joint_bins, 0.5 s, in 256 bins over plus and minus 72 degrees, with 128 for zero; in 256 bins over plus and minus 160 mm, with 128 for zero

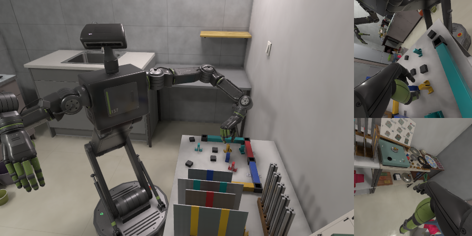R joints -1 77 41 123 83 -97 25, 356 -414 308, 0 0 -100, 100 0 0, 96, tips 15 -12 123, 21 106 124, 4 106 125, -13 107 122, -28 104 102. L joints 80 80 -99 78 136 -77 -136, 399 443 73, 33 -14 -93, 40 92 0, 14, tips 15 -26 125, 15 -67 126, 6 -43 74, -10 -40 66, -21 -40 59. Torso joints 392. Base. Camera 1023 -381 793, -69 52 -50, 61 80 0

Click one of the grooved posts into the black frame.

128 128 128 128 128 128 128 255 128 128 128 128 128 128 128 128 128 128 128 128 128 128 128 128 128 128 128 128 128 128 81 128 140 130 129 114 130 128 123 147 128 128 128 128 128 128 128 128 128 128
